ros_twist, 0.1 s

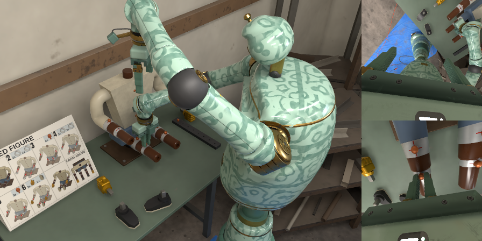R 481 -189 155, 0 -1 -100, -56 -83 1, 12. L 403 84 656, 0 0 -100, 0 -100 0, 110. Base. Camera 145 1045 1268, 12 -78 -61, -99 -17 2

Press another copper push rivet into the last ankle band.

right_twist: {linear: {x: 0.002, y: -0.001, z: -0.022}, angular: {x: 0.00, y: 0.00, z: 0.00}}
right_gripper: {position: 0.006}
left_twist: {linear: {x: 0.000, y: 0.000, z: 0.000}, angular: {x: 0.00, y: 0.00, z: 0.00}}
left_gripper: {position: 0.110}
cmd_vel: {linear: {x: 0.000, y: 0.000}, angular: {z: 0.00}}
